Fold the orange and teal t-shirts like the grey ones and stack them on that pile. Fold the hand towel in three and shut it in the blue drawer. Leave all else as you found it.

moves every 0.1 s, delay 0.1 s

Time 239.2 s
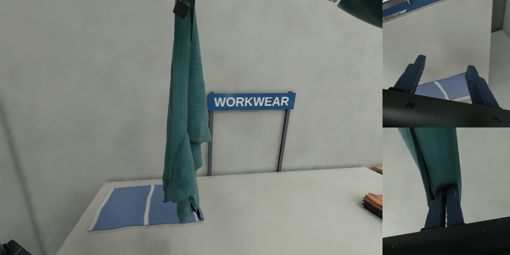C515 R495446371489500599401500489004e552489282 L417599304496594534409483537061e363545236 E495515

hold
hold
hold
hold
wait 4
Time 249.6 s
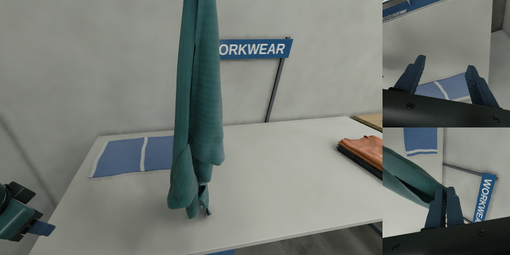C530 R497470342488571570463432563004e556480284 L413592300494594533407483532061e363538230 E492530

L522518516511503493500
L522517516512503493500
L522516513512503493500
L522515511512503493503
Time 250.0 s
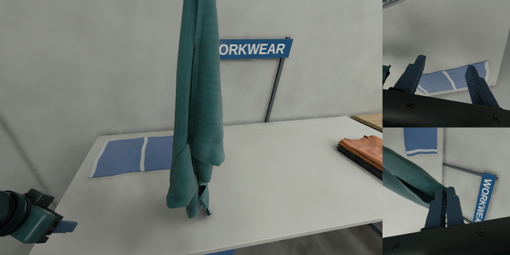C530 R497470342488571570463432563004e555480284 L421599307503588547406486532061e363540233 E492530

L522514510512502493500e501505509
L522513508512502493500e501505510
R500500500 L522511506512503493500
L522510504512503492500
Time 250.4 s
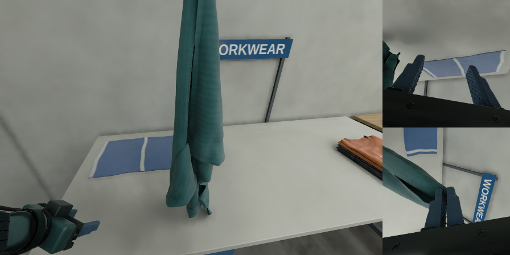C530 R497470342488571570463432563004e556480284 L430605311512578561406489533064e364542237 E492530

L522509502512503492500
L522509501512503493500
L521508499512503493500
L521506497512503493503
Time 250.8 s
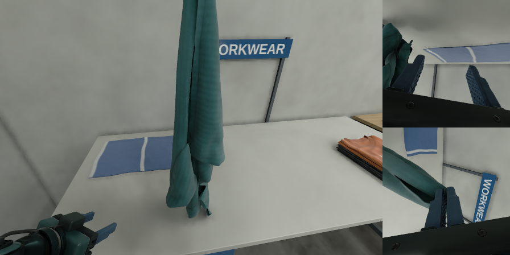C530 R497470342488571570463432563004e556480284 L439610312522564573407493535064e365549240 E492530

L521505496512502493500
L521505495512502493500
L520505492512503493500e505519506
L519503489512503493500
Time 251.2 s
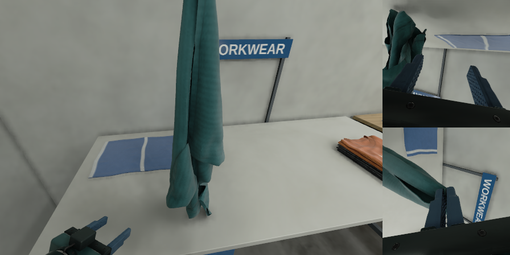C530 R497470342488571570463432563004e556480284 L448613311530549582407496537067e366557243 E492530

L519503487512502493500
L519503486512502493500
L519502483512503493503
L518502480511503493500
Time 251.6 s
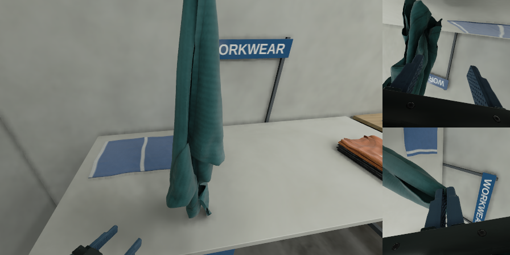C530 R497470342488571570463432563004e555480284 L456615306537530588408498539067e369567244 E492530

L517502479511503493500
L516501480511502493500
L510501487507501496500
L504500495503501499500
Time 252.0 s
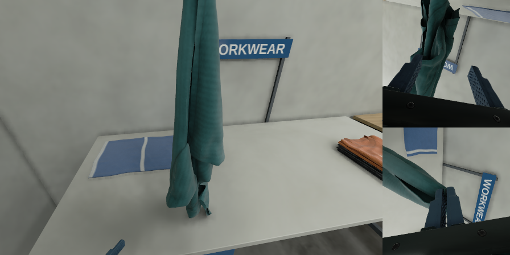C530 R497470342488571570463432563004e555480284 L463615297542512590409500542070e373577244 E492530

hold
L500500501
hold
R500499500 L500500501
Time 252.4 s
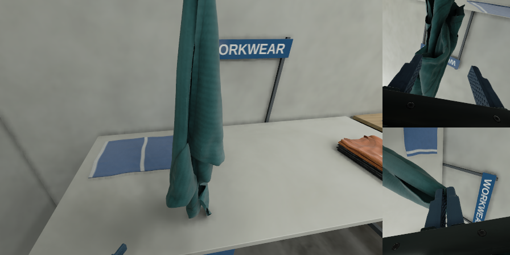C530 R497470342488571570463432563004e555480284 L464616296543509590410500543070e374578244 E492530

R500496500502500500500 L497498505503497503500e503501505
R499493500503500500500 L495495510507494506500
R499492500503500501500 L494494513508493508500
R499491500504500501500 L494495513508493508497
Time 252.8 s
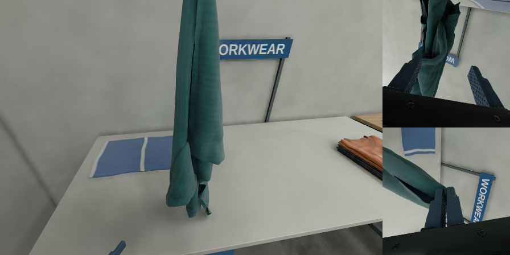C530 R497468343488569571463431562004e555480283 L463615298539506592408494539070e375579245 E492530

R500491500504500501500 L494495513508493507500
R500491500504501501500 L494494512509493507500
R500491501503501501500 L494493511509493508500
R499491500503500500500 L495492510508493508500
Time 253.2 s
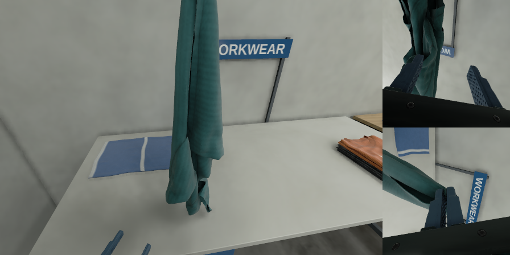C530 R497465343488565575464427558004e555479282 L460613304529499596406479528067e377582247 E492530

R499491500504500500500 L496492509508493507500
R499491500504500501500 L496492509508493507500e507505509
R499491500504500501500 L496491509508493507500
R499491500504500501500 L495492509508493507497
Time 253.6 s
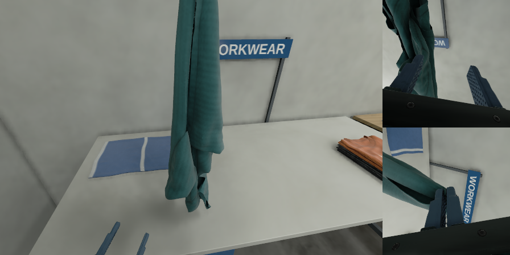C530 R496461343487562578465424555004e554479281 L458609308520490597408465516067e380584250 E492530

R499491499504500500500 L496491507509493507500
R500491499503500500500 L497491505508493508500
R500491499503500501500 L498490504508493508500
R500491500504500501500 L498490505508493507500
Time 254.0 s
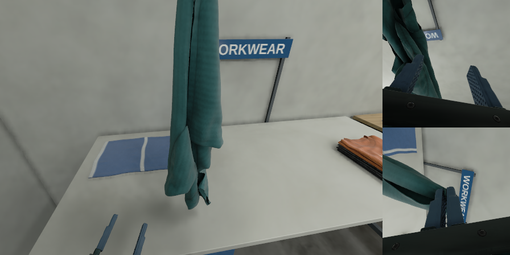C530 R496457343487558581465421551004e554478280 L457605312512480597412453501067e382586252 E492530

R500491500504500501500 L498490505509493507500
R499491500504500501500 L498490504509493507500
R499490499504500501500 L499490503508493507500
R500490499504500500500 L500490502508493507497e508503508
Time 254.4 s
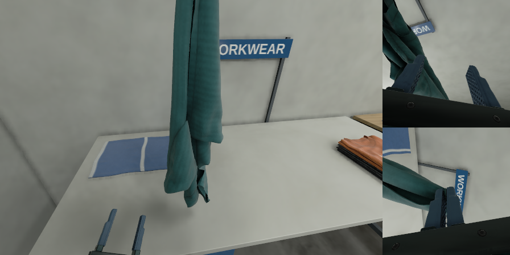C530 R496453343486553584466418547004e553477279 L456601314505469595418444486064e385588254 E492530

R500490499503500500500 L501490501508493508500
R499491499503500501500 L501490501508493508500
R499491499504500501500 L501490501508493507500
R499490499504500501500 L501490501508493507500
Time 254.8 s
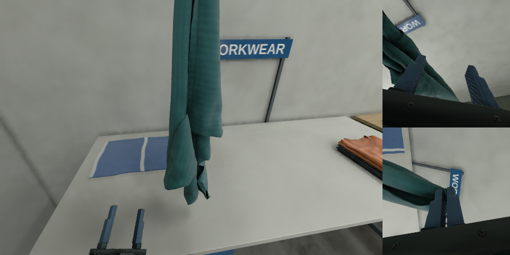C530 R496450342486549586467416543004e553476278 L456597314500458591427438471061e388590257 E492530

R500490499504500501500 L502490500508493507500
R500491499504500501500 L503491499509493507497
R500491499504500500500 L505491498509493508500
R500490499504500500500 L505491498508493508500
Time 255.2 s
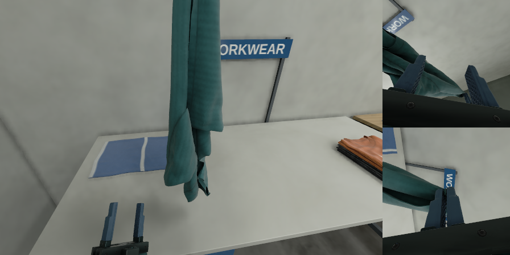C530 R496446342485544588468413538004e552476277 L457592315496447585438435456058e392592259 E492530

R499490498504500501500e498497493 L504490498508494507500e505507497
R499490498504500501500e498497493 L504490498508494507500e505509493
R500490498504500501500e498497496 L506492496508493508500e507508496
R500490499503500501500e498498497 L508493496508493508497
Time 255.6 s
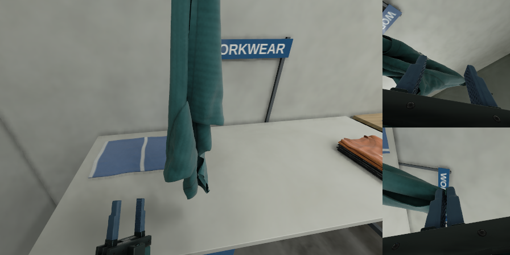C530 R495441341485540591468411533004e552475274 L459588314496436577451434443058e394595259 E492530

R500490499503500500500 L508493496508493507500
R499490498504500500500 L508492496509493507500
R499490498504500501500 L508492496509493507500e508505500
R500490498504500501500 L508493496508493507500e507508496
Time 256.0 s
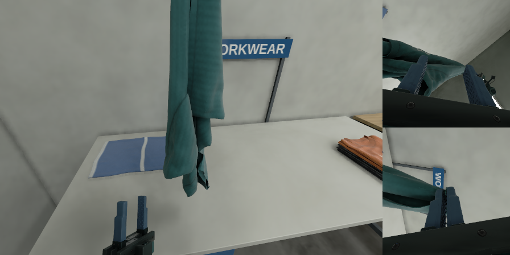C530 R495437341485535592469410529004e550474273 L462585312496427568465437430055e398597260 E492530

R500490498504500501500 L510495495508493508500e507507498
R499490498504500500500 L511495494508493508500
R500490498504500500500 L511495494508494507500
R500490498504500501500 L512496494508494507497
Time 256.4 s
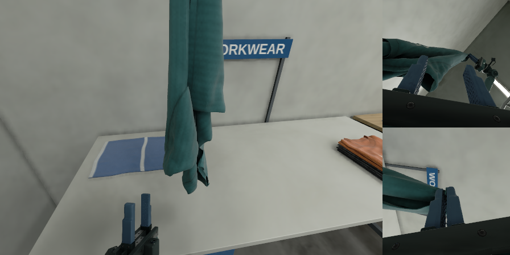C530 R495433340485530594469408525004e550473272 L466582310499419558480443420055e401599260 E492530

R500489498504500501500 L512496495508493508500
R500489497504500501500 L512496495508493508500
R499490497504499501500 L513497494509493507500
R500490498504500501500 L514498494509493507500
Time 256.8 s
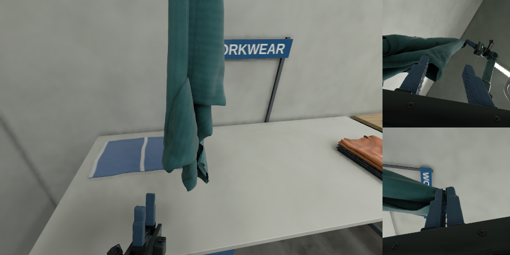C530 R495429339485525596470407520004e549473271 L472580308503413548494452413052e404600262 E492530

R501490498503500500500 L515499494508493508500
R499490497503500500500 L515499494508494508497
R499490497504500501500 L515499494508494507500
R500490497504500501500 L514499495508494507500
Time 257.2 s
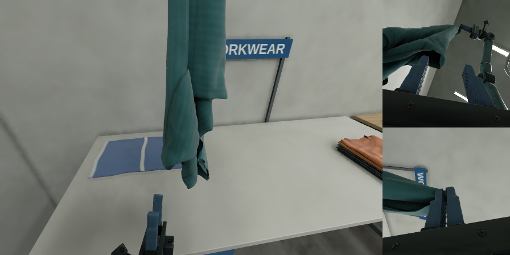C530 R495425338484521596471406516004e547472269 L478580306510408538508463407051e408601264 E492530

L509500497505496505500
R500497499 L503500499
hold
hold
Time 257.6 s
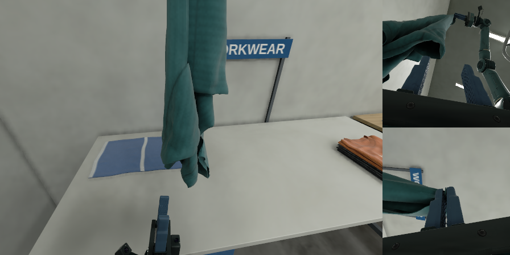C530 R495422337484518597472405513004e547472269 L482580304514406531516471406049e410601265 E492530

hold
hold
hold
hold
hold
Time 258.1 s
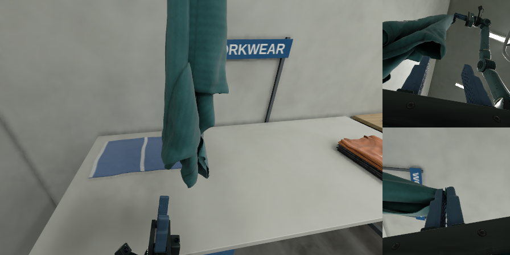C530 R495422337484518597472405513004e547472269 L482580304514406531516471406049e410601265 E492530

hold
hold
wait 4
L505493504501499497500
L509486508503499495497
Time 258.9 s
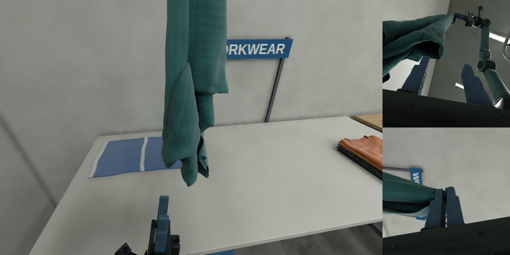C530 R495422337484518597472405513004e547472269 L482580304514406531516471406049e410601265 E492530

L511484510504498495500e518498513
L511485510503498495500e518497513
L511484509503499494500
L511484509503499494496
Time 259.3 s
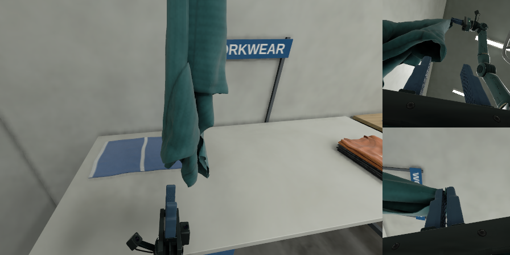C530 R495422337484518597472405513004e547472268 L486573308506404527516474405046e417601270 E492530

L511484509503498494500
L510484509503498495500
L506485507502499497500
L502485504
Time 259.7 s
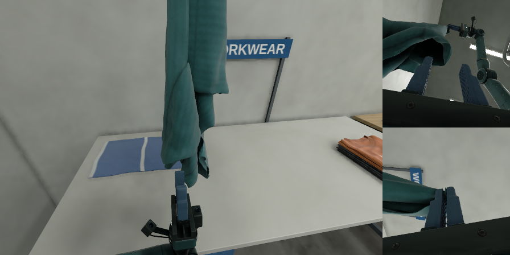C530 R495422337484518597472405513004e547472269 L491567312497403522517478404042e426600274 E492530

L500486503
L500486503
L500485503
L500485502
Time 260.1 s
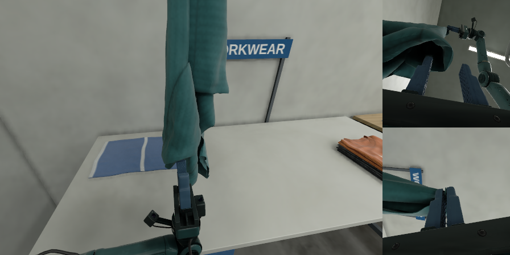C530 R495422337484518597472405513004e547472269 L491560314496402522516478404042e426598276 E492530

L499486502
L500486503
L500485503
L500486503
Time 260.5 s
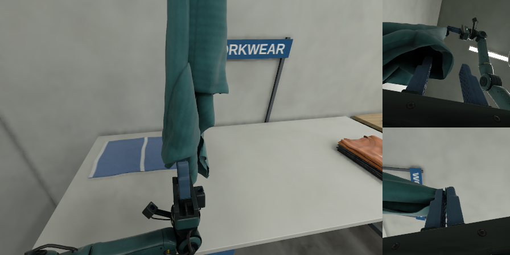C530 R495422337484518597472405513004e547472269 L491554316496402522516478404042e425596277 E492530

L500492502
hold
hold
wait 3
L500499499500500500489
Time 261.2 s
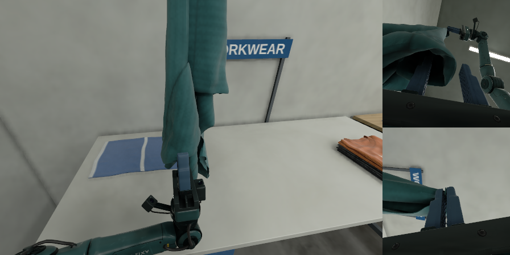C530 R495422337484518597472405513004e547472269 L491550316496402522516478404042e424595278 E492530

L500499499500500500479
L500498499
L500498499500500500479
L500498498
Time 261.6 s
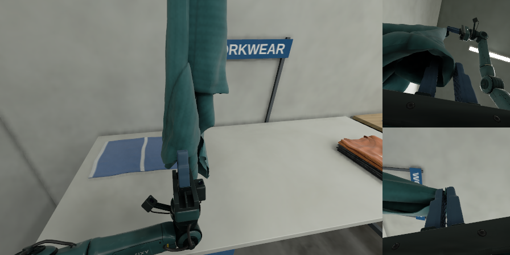C530 R495422337484518597472405513004e547472269 L491550316496402522516478404018e424595278 E492530

L500498498500500500493
L500498499500500500495
hold
L500499499
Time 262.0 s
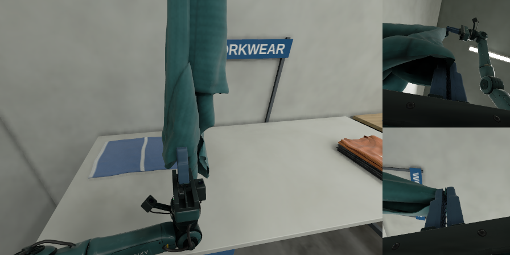C530 R495422337484518597472405513004e547472269 L491549315496402522516478404003e424595278 E492530

hold
hold
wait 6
R506502507501500500500 L491496510495496504500
R511504514502500501500 L481491519491491508500e470491497
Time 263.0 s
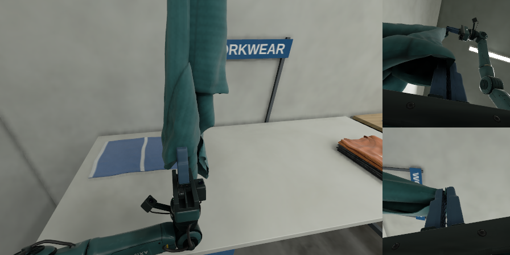C530 R495422337484518597472405513004e547472269 L491549315496402522516478404003e424595278 E492530

R514505518 L476489523489489510500
R514506517501500502500 L476490523489489510500
R514504516 L476492521489490510500
R514502516501500501500 L475492519489490510500
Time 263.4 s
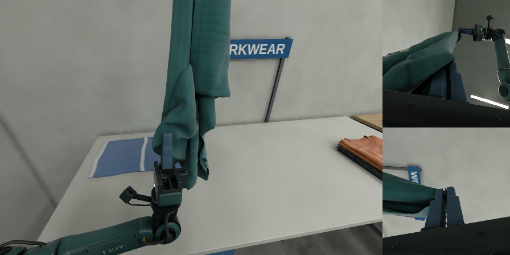C530 R500425344484516597473404511004e554474273 L482545324505407536533467411003e411591276 E492530

R515502517501500501500 L475493519489489510500
R514503517501500502500e511504505 L475494519490489510500
R515504516 L476492518490490510500
R515505515501500501500 L477491517489490509500e475484491
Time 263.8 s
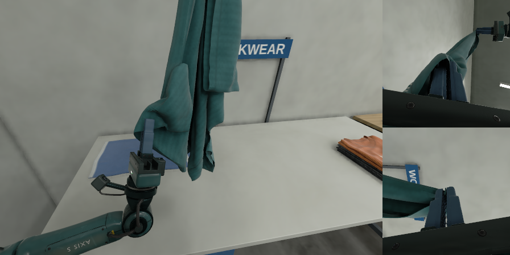C530 R507426351484515598475404510004e558476276 L471542332512415552551460424003e398587271 E492530

R514505515501500501500 L477491516489490509500
R514505516500501502500 L477491517489489510500
R514506515 L477489516489489510500
R513507513500500501500 L477488515489489510500
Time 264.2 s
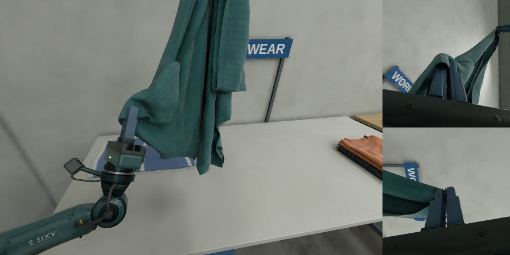C530 R513428358484514598477403510004e563478279 L461538339515427567568458439003e388580267 E492530

R513508512500500501500 L478488514489490510500
R513508512499500501500 L479488513489490509500
R513509512499500501500 L479487512489489509500
R513510511499500501500 L480486511489489510500
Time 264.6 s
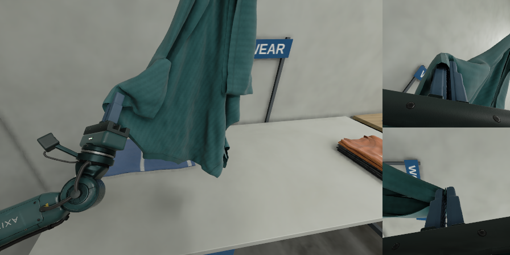C530 R519432364484515598478403511004e567481282 L451532345513441580581461457003e381573264 E492530

R513510510498500501500 L481486510489490510500e489473498
R512510509498500501500 L481486510489490510500e489471498
R511511508498501501500 L481485509489489510500
R510513507497501501500 L482484508489489510500
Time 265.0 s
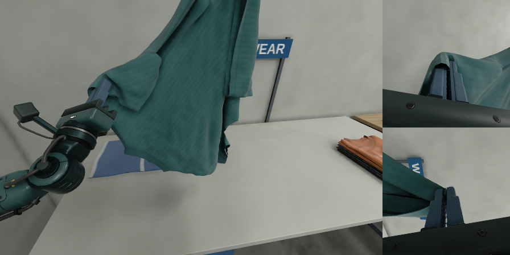C530 R524436368484517597480403514004e572483284 L443526349508456590592468476003e376562262 E492530

R511513507497500501500 L483484507489490510500
R511512506497500501500e509504500 L483484507489490510500
R510513505497500500500e509503500 L484483505489489510500
R509513504496500500500 L485482504489489510500
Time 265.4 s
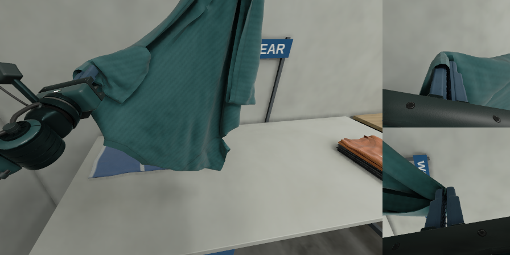C530 R529442371484521596481403518004e576486285 L435519352499472596598480495003e374551262 E492530

R509514504496501501500 L486482504489489510500
R509515504496501501500 L486482503489491509500
R508516503495500500500 L487481502490497505500
R508515501495500500500 L488480501491502501500
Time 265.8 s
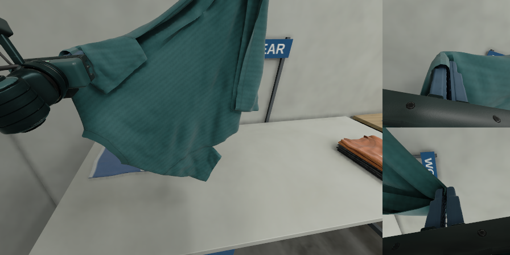C530 R532448373484527595482405524004e579488286 L429511354488487598599495511003e375540264 E492530

R507515500495501500500 L488480501490505499500
R507516500495501500500 L489481500490506498500
R506517500494500501500 L490480500491507497500
R505517500494500500500 L491480499491509496500
